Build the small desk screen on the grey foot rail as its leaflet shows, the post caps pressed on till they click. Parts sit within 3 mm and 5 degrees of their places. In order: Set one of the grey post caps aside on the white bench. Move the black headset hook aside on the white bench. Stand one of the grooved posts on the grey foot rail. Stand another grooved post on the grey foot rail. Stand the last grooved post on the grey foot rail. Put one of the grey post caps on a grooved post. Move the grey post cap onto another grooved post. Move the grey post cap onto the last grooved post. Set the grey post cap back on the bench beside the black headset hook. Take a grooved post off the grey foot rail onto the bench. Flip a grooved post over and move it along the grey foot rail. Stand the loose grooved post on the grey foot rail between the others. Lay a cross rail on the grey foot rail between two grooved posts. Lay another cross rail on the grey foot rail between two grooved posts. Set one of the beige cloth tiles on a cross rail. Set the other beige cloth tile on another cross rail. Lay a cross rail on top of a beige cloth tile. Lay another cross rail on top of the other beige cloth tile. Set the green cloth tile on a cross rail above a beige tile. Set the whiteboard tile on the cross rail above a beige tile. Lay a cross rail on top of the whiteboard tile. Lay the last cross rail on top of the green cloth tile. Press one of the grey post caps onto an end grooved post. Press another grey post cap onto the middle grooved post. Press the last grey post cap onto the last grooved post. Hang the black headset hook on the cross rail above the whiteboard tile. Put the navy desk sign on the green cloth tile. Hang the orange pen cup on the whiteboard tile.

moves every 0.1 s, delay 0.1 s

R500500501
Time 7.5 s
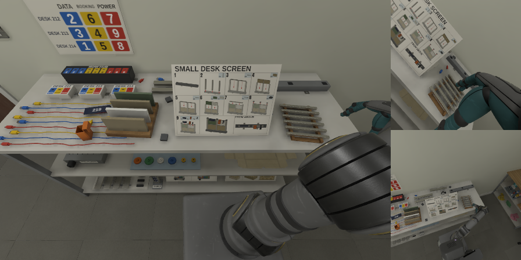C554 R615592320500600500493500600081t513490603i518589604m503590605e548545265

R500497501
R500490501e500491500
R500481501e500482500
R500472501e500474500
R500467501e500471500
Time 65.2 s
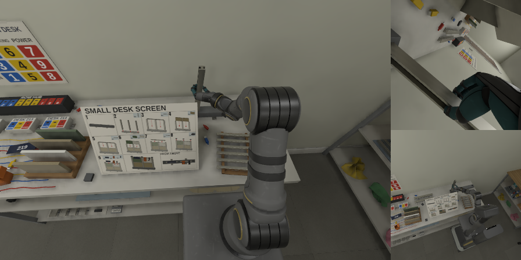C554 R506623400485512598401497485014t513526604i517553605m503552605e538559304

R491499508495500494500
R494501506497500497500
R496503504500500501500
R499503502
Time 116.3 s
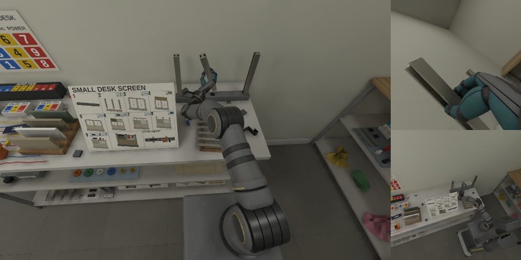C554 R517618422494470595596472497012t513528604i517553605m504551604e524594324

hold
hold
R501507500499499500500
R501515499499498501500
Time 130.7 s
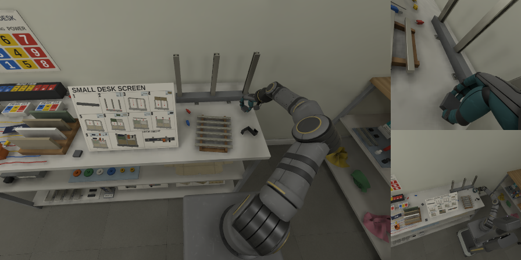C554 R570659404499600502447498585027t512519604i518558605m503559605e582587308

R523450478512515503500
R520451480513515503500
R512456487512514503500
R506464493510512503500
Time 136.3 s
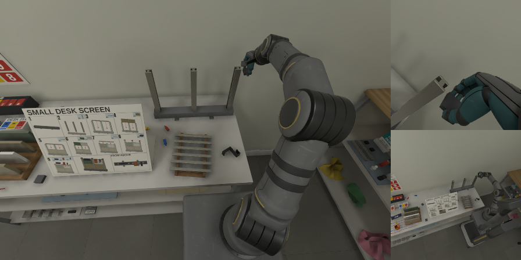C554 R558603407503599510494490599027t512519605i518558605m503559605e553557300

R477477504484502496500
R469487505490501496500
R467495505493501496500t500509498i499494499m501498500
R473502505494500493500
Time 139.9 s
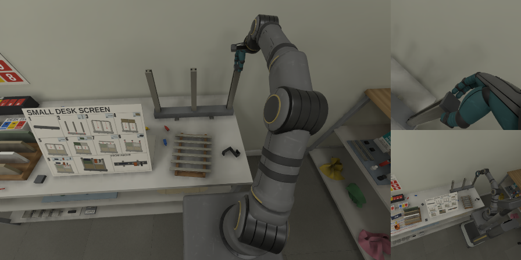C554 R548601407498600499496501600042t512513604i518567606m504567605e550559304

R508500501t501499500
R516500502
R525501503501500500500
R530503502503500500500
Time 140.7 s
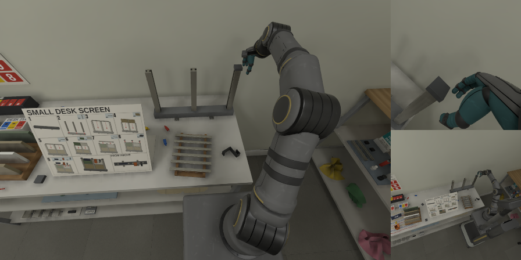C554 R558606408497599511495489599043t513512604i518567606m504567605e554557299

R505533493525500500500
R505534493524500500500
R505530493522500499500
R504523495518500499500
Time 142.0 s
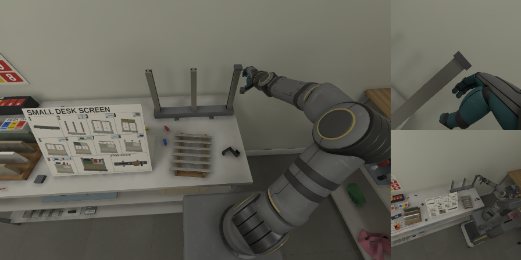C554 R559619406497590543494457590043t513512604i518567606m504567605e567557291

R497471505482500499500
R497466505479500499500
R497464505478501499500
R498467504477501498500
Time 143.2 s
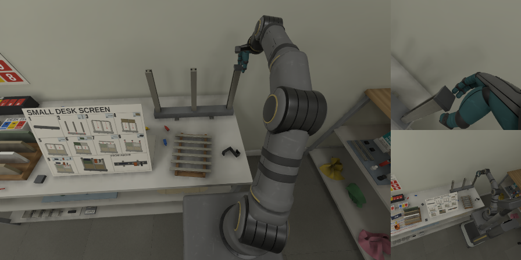C554 R551601407501600500494500600043t513512604i518567606m504567605e549559303

hold
hold
Rt500503500i500497500m499497500
Rt500505500i500495500m499495500
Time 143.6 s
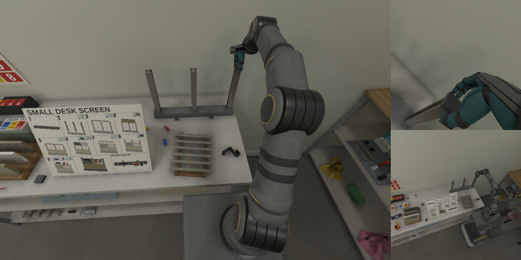C554 R547601407501600500494500600043t513512604i518567606m504567605e548558303

R501499500i500495500m500495500
Rt500504500i500494500m500495500
Rt500504500i500494500m500495500
Rt500504500i500494500m500495500
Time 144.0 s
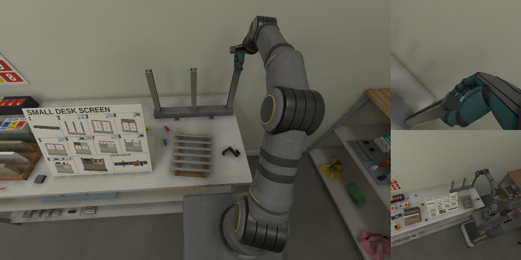C554 R547601407500600500494500600032t513517604i518561606m503561605e548558303

Rt500504500i500494500m500495500
Rt499500500i500498500m500499500
Rt500504499i500497499m500499499
Rt500509498i500495498m500498499
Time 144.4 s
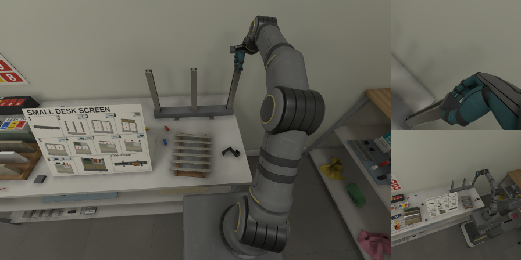C554 R547601407500600500494500600028t513517605i518558606m503558606e548558303

hold
Rt501509498i500494498m500497499
Ri500494499
hold
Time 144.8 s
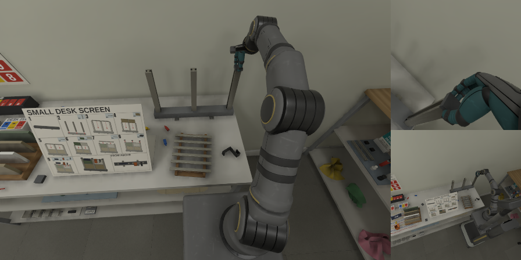C554 R547601407500600500494500600027t513518604i518557605m503558605e548558303

hold
R500489500
R501478499501500501500
R503469496505500501500
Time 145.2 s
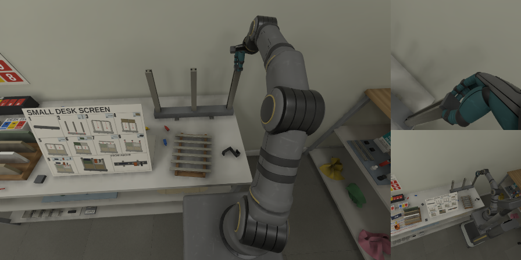C554 R547600407500600500494500600027t513518604i518557606m503558605e548558303

R506465494509501501500
R507470494511502500500
R506478495511502500500
R505488498508502500500
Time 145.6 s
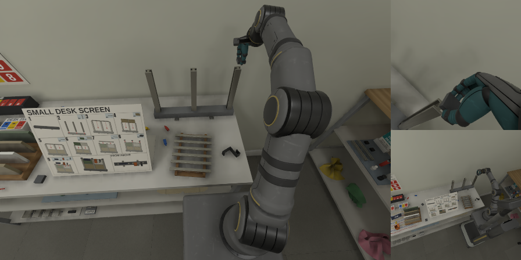C554 R549590406500600509495491599027t513518604i518557606m503558605e548555298

R503494499
hold
hold
hold
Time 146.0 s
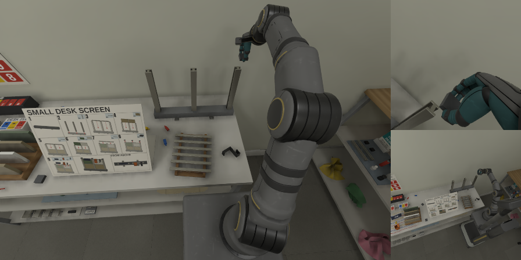C554 R550588406500599514496486599027t513518604i518557606m503558605e548554295

hold
B500504500
B500516500
B500532499
B500546499
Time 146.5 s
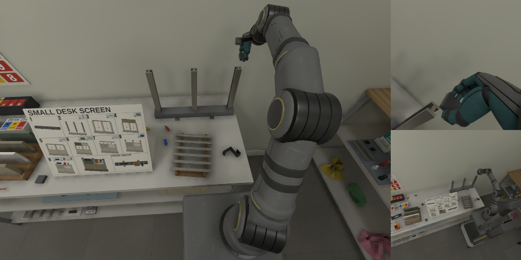C554 R549589406499599514497486599027t513518604i518557606m503558605e544554295

B500553499
B501551499
B501543499
B500528499
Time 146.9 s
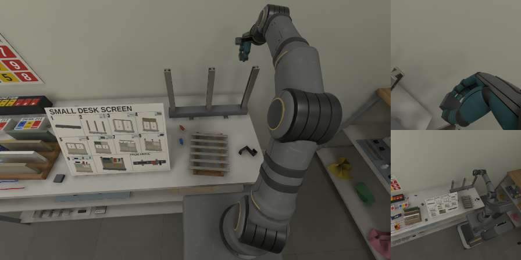C554 R550588406500599514496486599027t513518604i518557606m503558605e547553295

hold
hold
hold
hold
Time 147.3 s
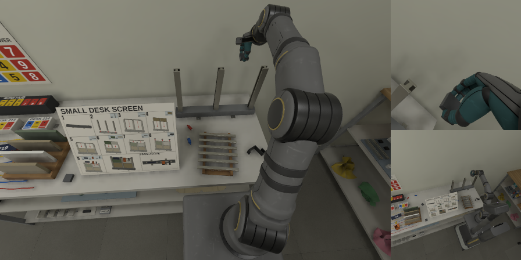C554 R550588406500599514497486599027t513518604i518557606m503558605e547554295

hold
hold
hold
R500505502505501500500
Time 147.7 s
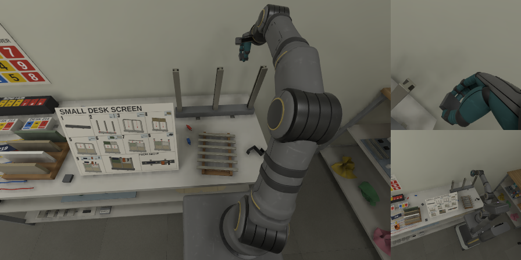C554 R550588406500599514496486599027t513518604i518557606m503558605e548554295

R498514503510502500500
R494532502516501500500
R489549501518500500500
R484562498518498501500
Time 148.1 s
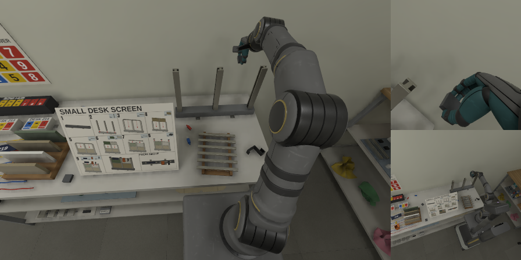C554 R549594407500597524497476597027t513518604i518557606m503558605e547552293

R482567495517497501500t502508499
R483561493514497501500
R486550493511497501500
R490532495507498501500
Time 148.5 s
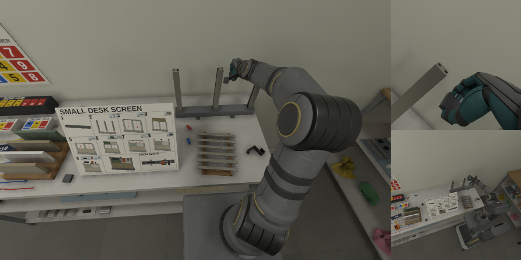C554 R543615406498591542495458591027t514518604i518557606m503558605e552552291

hold
R497506499
hold
hold
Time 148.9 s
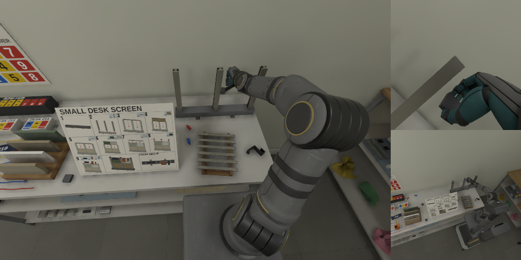C554 R541619405497589545494455589027t514518604i518557606m503558605e555553292

hold
R500493501495500498500
R499485502490500497500
R497474503484499496500
R495465503480499496500t500509499
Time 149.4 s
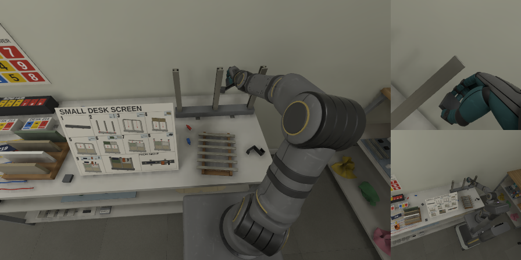C554 R541617405498592539493460592027t514518604i518557606m503558605e549552292

R495459503477500495500
R496457503476501494500
R498458503475501493500
R496461503476501493500
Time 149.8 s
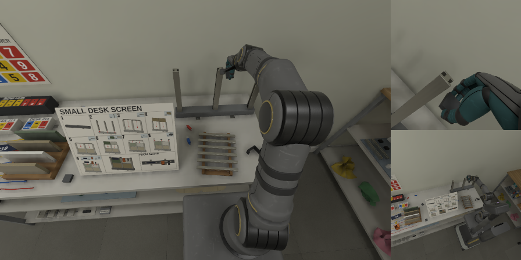C554 R539606406503598517491483598027t514518605i518557606m503558605e541553296

R488468503480501494500
R477477504485501496500
R469487504490500496500
R467496505493500495500
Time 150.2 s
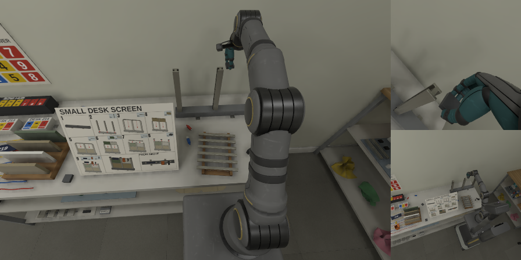C554 R537597406508600498491503600027t514518605i518557606m503558605e539559303

R473503504494500492500
R482507504493500490500
R491508503493500490500t499509498
R496508502494500491500
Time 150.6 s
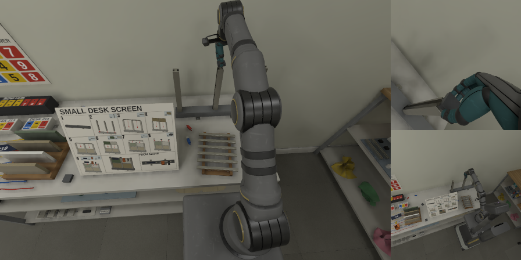C554 R528597407517598489492512599027t514518605i518557606m503558605e533567312

R499507501
R500507499
R502505498
R504503497
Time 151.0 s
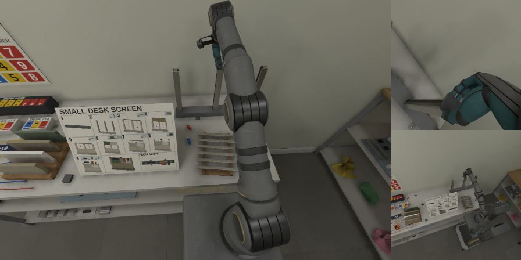C554 R527599407523596485493517598027t513518605i518557606m503558605e532570314

R505502497501500501500
R505501496502500503500
R505500497504500506500
R504500497505500508500
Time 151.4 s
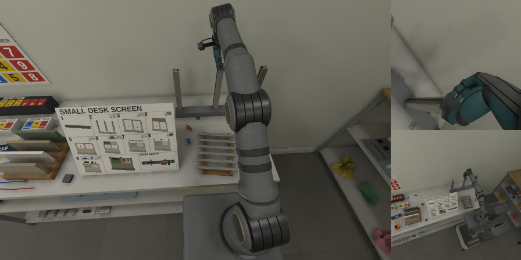C554 R528600406522597486493516598027t513518605i518557606m503558605e532566311

R504501497506500510500
R504501497507500511500
R504501497507500512500
R505501498507500511500
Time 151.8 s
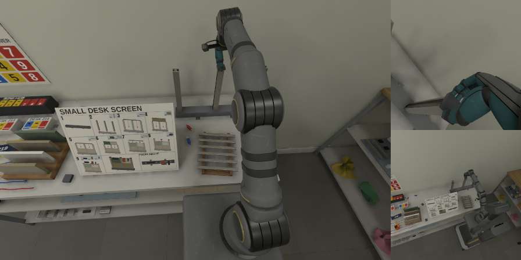C554 R529601406512599492491509599027t513518605i518557606m503558605e535560305

R503501499506500510500
R503501500505500508500
Rt502509498i499493498
hold
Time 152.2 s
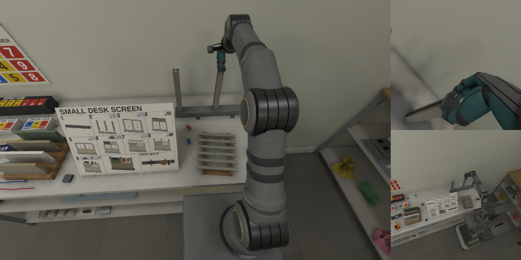C554 R529601406501600499491501600027t513518605i518557606m503558605e538558302

hold
hold
Rt500507499i500495499m500499500
Rt500502500i500498500
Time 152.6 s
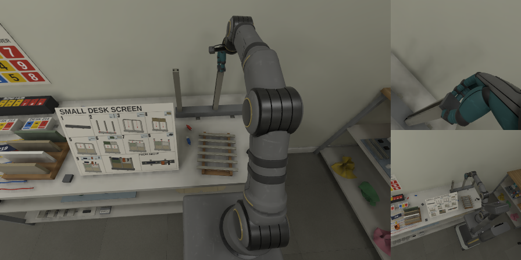C554 R529601406500600500491500600027t514518604i517557605m503558605e538557302

Rt500499500i500501500m500501500
Rt500499500i500501500m500501500
Rt500498500i500502500m500502500
Rt500498500i500502500m500503500
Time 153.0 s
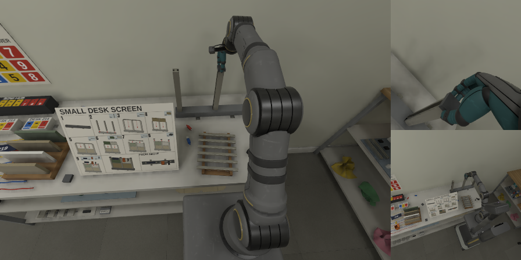C554 R529601406500600500491500600030t513516605i517559606m503559605e538557302

Rt500495500i500507500m500507500
Ri500507500m500507500
Ri500506500
Rt499499500
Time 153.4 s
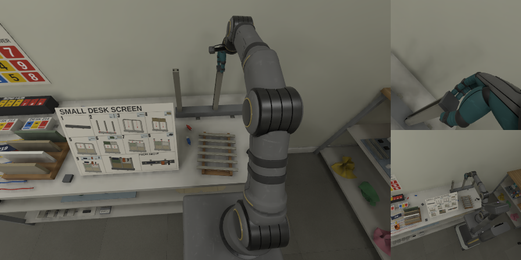C554 R529601406500600500491501600039t513513605i517564606m503564605e538557302

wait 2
R501500500
R507500501
R515500502
R525501503
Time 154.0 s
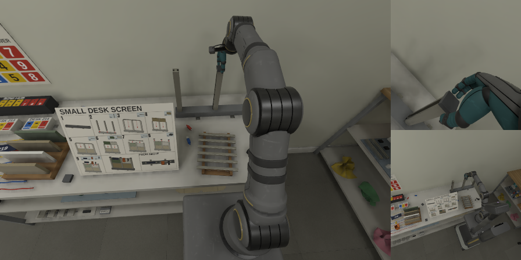C554 R530601406500600500491500600043t513512605i517567606m503567605e539558302

R531503503502500501500
R526511501508500501500
R519519498515501501500
R511526495520501502500
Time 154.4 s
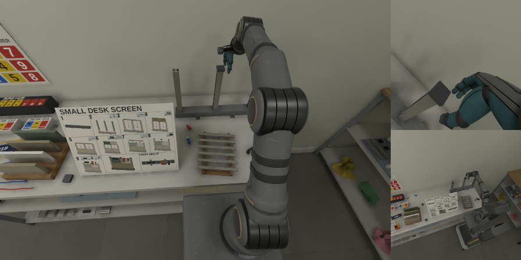C554 R537602407499600502491498600043t513512605i517567606m503567605e541557302

R507530494523501502500
R505532494524501502500
R505533494523502501500
R505529494521502501500
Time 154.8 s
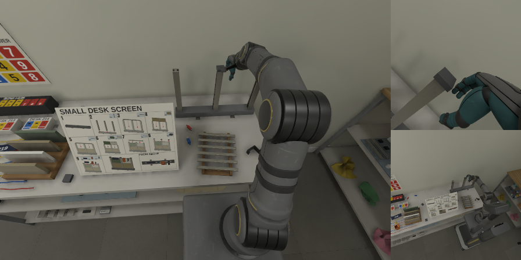C554 R540612406497596527491473596043t513512605i517567606m503567605e546552293

R505524494518503500500
R504513496513502500500
hold
hold
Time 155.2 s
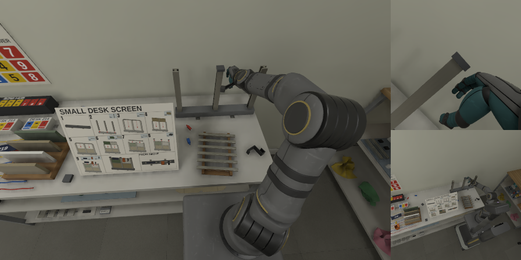C554 R541619405497590544494456590043t513512605i517567606m503567605e556553292

hold
hold
hold
R500496501495500500500
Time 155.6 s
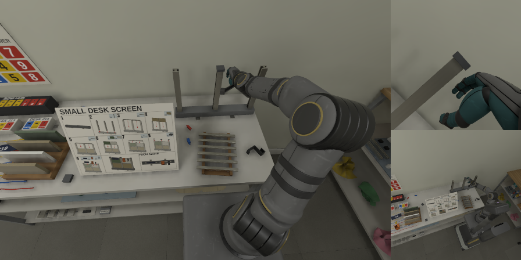C554 R541619405497589546494454589043t513512605i517567606m503567605e557554292

R500490502490500500500
R498483504486499500500
R497476504485499500500
R497471504485499499500
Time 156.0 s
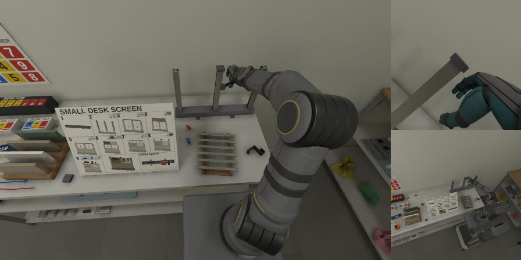C554 R541616406497594534493466594043t513512605i517567606m503567605e547552293

R498469504482500498500
R499469504480501498500
R499470504479501498500
R496473503480501498500
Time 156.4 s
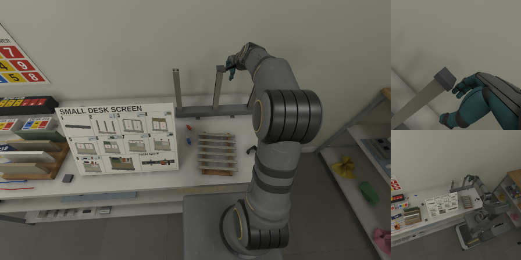C554 R540608406498598518492482598043t513512605i517567606m503567605e540553295

R489479502484501498500
R482487500489501498500
R478493499
R477497499
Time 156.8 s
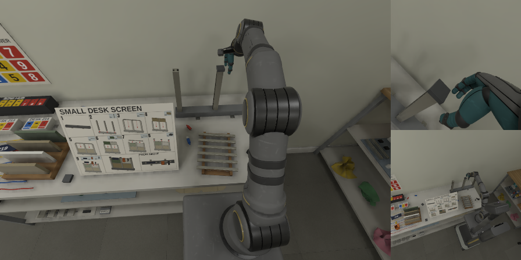C554 R535602406500600501493499600043t513512605i517567606m503567605e537557301

R480498499
R483499499
R489500499
hold
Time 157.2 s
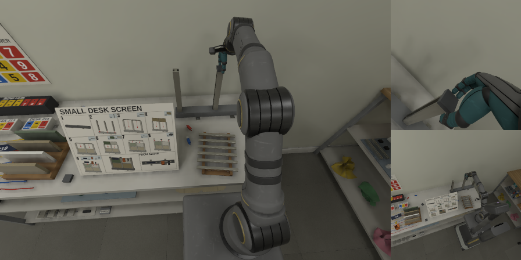C554 R530602406501600500493500600043t513512605i517567606m503567605e535557301

hold
Rt500505500i500496500m500496500
Rt500506500i500495500m500495500
Ri500495500m500495500
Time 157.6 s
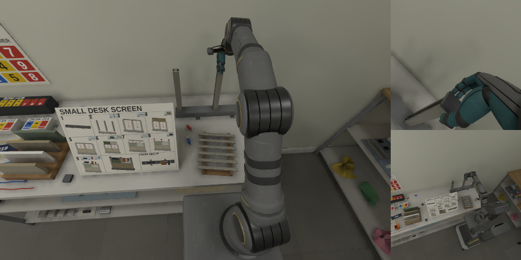C554 R529602406500600500493500600037t513515605i517564606m503564605e534557301

Rt500505500i500494500m500495500
Rt500505500i500494500m500495500
Ri500494500m500495500
Rt500500499i500499500m500497500
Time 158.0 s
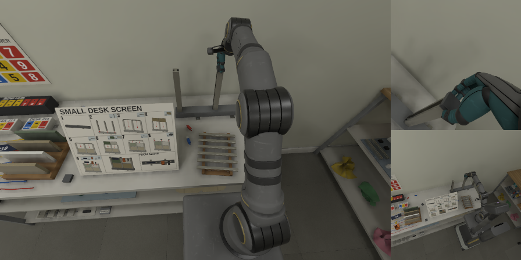C554 R529602406500600500493500600028t513518605i517559606m503559605e534557301

Rt500505499i500497499m500499499
Rt501510498i500494498m500499499
hold
Rm500497499
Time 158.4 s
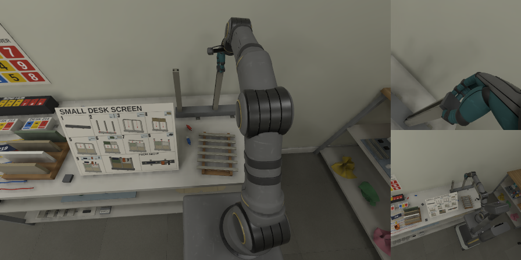C554 R529602406500600500493500600027t513519605i518558605m503559605e534557301

hold
hold
R501486501501500501500
R503474502503501501500
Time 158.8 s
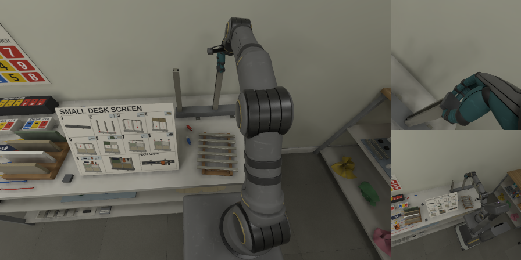C554 R529601406500600501493500600027t513519605i518558605m503559605e534557301

R508465505508503502500
R512465507513506502500
R515471509516507502500
R515479509516506501500
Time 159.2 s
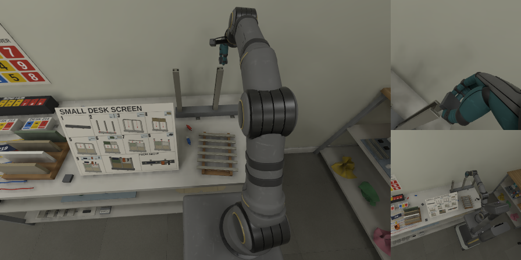C554 R531591408499599511498489599027t513519605i518558605m503559605e535556299

R512487506512504501500
hold
hold
R501499501501501500500
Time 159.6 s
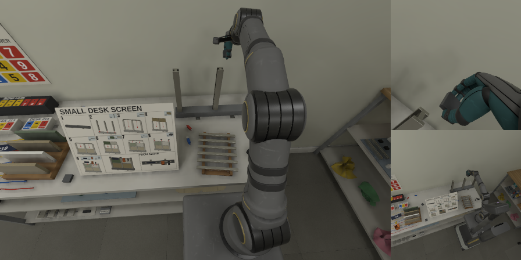C554 R534588410498598521501479598027t513519605i518558605m503559605e536554296

hold
hold
hold
R501500500 B500501500
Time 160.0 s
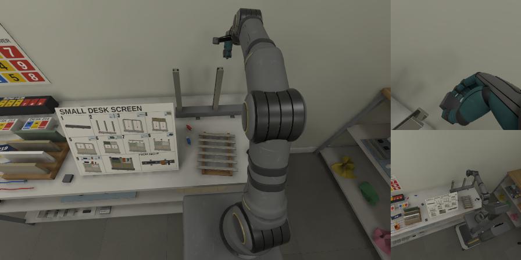C554 R534588410498598522502478598027t513519605i518558605m503559605e536554296

B500508500
B500522500
B500537500
B500550500
